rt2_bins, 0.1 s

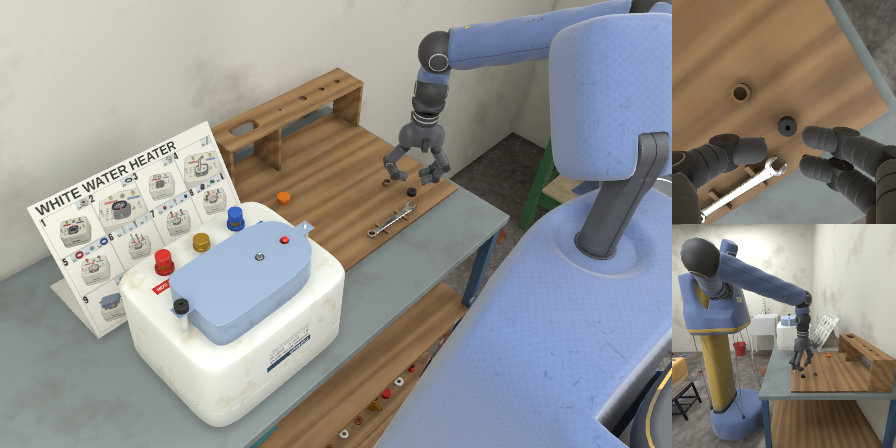R 658 -509 68, -1 1 -100, -61 -79 -1, 30, tips 0 -27 158, 15 25 160, -15 26 160. Base. Camera -84 528 1113, 50 -52 -70, -67 -74 7

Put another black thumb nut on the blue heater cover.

0 128 128 127 128 128 128 205 128 128 128 128 128 128 128 128 128 128 128 128
